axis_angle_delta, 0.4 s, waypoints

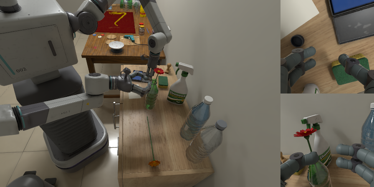R 476 361 237, 38 91 -15, 91 -40 -12, 26, tips 0 -22 130, 12 21 131, -12 21 131. L 323 532 88, 0 0 -100, -44 90 0, 38, tips 0 28 145, 12 -27 147, -12 -27 146. Camera 813 11 658, -52 46 -72, 61 79 7

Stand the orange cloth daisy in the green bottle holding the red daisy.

right position: 6.6 -6.0 -4.2; rotation: -0.05 0.77 -0.64 29.1; gripper: 2.6; thumb: 0.0 0.0 0.0; index: 0.0 0.0 0.0; middle: 0.0 0.0 0.0
left position: 0.0 0.1 -0.1; thumb: 0.0 0.0 0.0; index: 0.0 0.0 0.0; middle: 0.0 0.0 0.0
